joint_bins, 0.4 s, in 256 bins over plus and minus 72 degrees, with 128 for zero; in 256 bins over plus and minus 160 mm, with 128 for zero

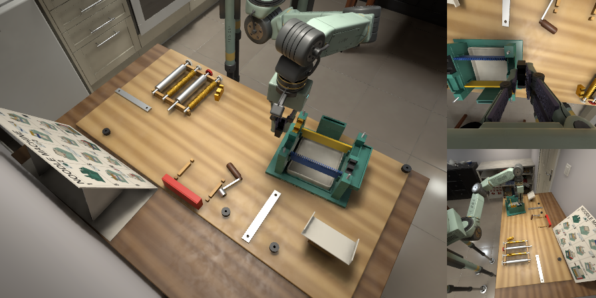R joints -56 112 69 88 67 110 -19, 712 62 194, 0 -1 -100, -37 -93 1, 14. Torso joints 587. Base. Camera 1196 -11 795, -54 -9 -83, -12 99 -3

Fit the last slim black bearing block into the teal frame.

124 123 131 131 133 125 133 0 128 128 128 128
